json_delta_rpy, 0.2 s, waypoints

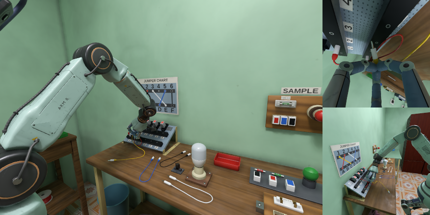R 522 140 91, 14 65 -75, -99 5 -15, 0, tips 0 -6 133, 7 4 134, -5 4 134. Base. Camera -100 -491 418, 82 55 -19, 55 -84 -5

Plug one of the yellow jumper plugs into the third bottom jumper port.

{"arm": {"position": {"x": -5.3, "y": 2.0, "z": -3.0}, "rotation": {"roll": 0.0, "pitch": -0.1, "yaw": 0.0}, "thumb": {"thumb_x": 0.0, "thumb_y": 10.5, "thumb_z": -8.3}, "index": {"index_x": -16.3, "index_y": -8.7, "index_z": -13.2}, "middle": {"middle_x": 14.1, "middle_y": -8.8, "middle_z": -13.2}}, "base": {"forward": 0.2, "left": 0.0, "turn_left": 0.0}}
